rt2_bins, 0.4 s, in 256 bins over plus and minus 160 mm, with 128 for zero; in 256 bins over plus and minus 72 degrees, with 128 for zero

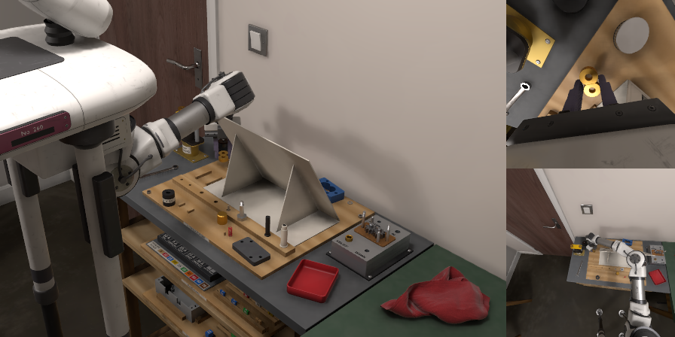R 806 243 52, 0 0 -100, 73 -69 0, 29. Base. Camera -409 -1055 1018, 63 60 -50, 69 -72 0

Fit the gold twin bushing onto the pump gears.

0 131 107 194 128 128 137 255 128 128 128
